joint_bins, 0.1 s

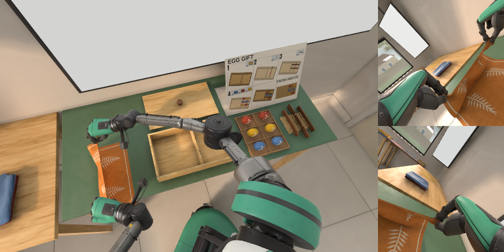R joints 66 42 -62 65 98 -26 -35, 716 -217 127, 39 24 -89, 75 48 46, 0, tips 14 36 125, 24 47 125, 9 50 127, -10 43 56, -22 42 51. L joints 101 9 -117 102 30 -93 122, 531 -18 126, 44 12 -89, -86 -25 -45, 0, tips 14 -38 125, 25 -49 125, 7 -50 127, -10 -43 56, -22 -42 51. Torso joints 255. Base. Camera 217 -86 909, 19 -42 -89, -90 -43 1

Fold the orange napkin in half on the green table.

122 133 131 133 131 130 124 0 128 128 128 128 128 128 128 128 128 128 128 128 128 128 128 124 123 128 126 127 124 131 0 128 128 128 128 128 128 128 128 128 128 128 128 128 128 128 128 128 128 128
